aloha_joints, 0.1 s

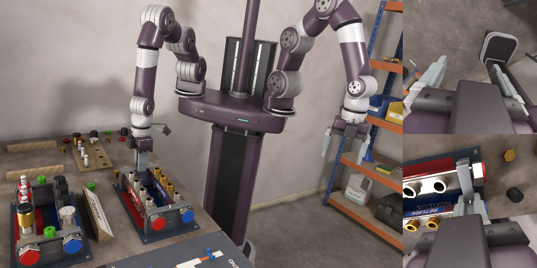R joints 5 43 13 117 1 7 33, 389 -219 81, 0 0 -100, -64 -77 0, 19. L joints 52 5 26 119 0 30 -52, 242 417 226, 0 0 -100, 0 -100 0, 94. Torso joints 768. Base. Camera 1235 276 600, -88 -30 -36, -35 93 10
[0.902, 0.084, 0.461, 2.074, 0.004, 0.523, -0.906, 1.00, 0.093, 0.751, 0.221, 2.041, 0.013, 0.122, 0.584, 0.20, 0.768, 0.000, 0.000, 0.000]

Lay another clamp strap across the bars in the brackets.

[0.902, 0.085, 0.461, 2.073, 0.004, 0.524, -0.906, 1.00, 0.091, 0.752, 0.222, 2.042, 0.003, 0.119, 0.596, 0.00, 0.768, 0.000, 0.000, 0.000]
